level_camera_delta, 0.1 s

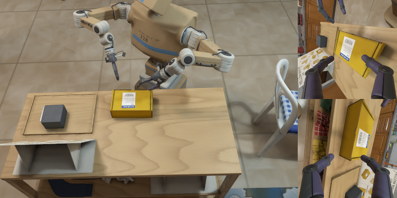R -236 1209 1044, 23 70 -68, 13 -71 -69, 70, tips 0 -43 146, 0 43 146. L -68 1149 916, -71 70 1, 68 68 28, 71, tips 0 45 146, 0 -43 147. Base. Camera 2163, -3 81 59, 100 4 0

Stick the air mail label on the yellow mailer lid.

R464474500499487502501t500500500i500500500 L550487488498502499499t500499500i500500500 B500500500
